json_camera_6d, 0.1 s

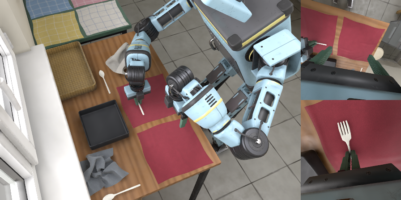R -58 9 1367, 0 57 82, 93 -31 21, 6. L 97 49 1116, 0 56 83, 40 76 -52, 110. Base. Camera 1148, 0 -56 -83
{"right": {"position": [-0.058, 0.009, 1.367], "rotation": [-0.376, -0.763, 0.527, 0.927, -0.312, 0.210], "gripper": 0.006}, "left": {"position": [0.097, 0.049, 1.116], "rotation": [0.917, -0.328, 0.227, 0.399, 0.757, -0.517], "gripper": 0.110}, "base": [0.000, 0.000, 0.000]}

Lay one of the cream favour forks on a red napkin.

{"right": {"position": [-0.058, 0.009, 1.367], "rotation": [-0.376, -0.762, 0.526, 0.927, -0.312, 0.210], "gripper": 0.024}, "left": {"position": [0.097, 0.049, 1.116], "rotation": [0.917, -0.328, 0.227, 0.399, 0.757, -0.517], "gripper": 0.110}, "base": [0.000, 0.000, 0.000]}
